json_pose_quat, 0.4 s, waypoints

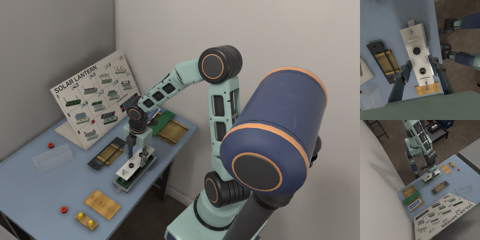R 412 14 95, -1 0 -100, -98 -21 1, 54. Base. Camera -92 490 1025, 41 -59 -70, -72 -68 15
{"arm": {"position": [0.412, 0.014, 0.095], "rotation": [0.004, 0.779, -0.627, -0.005], "gripper": 0.054}, "base": [0.000, 0.000, 0.000]}

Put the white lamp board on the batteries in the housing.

{"arm": {"position": [0.412, 0.014, 0.051], "rotation": [-0.003, 0.779, -0.627, -0.004], "gripper": 0.047}}
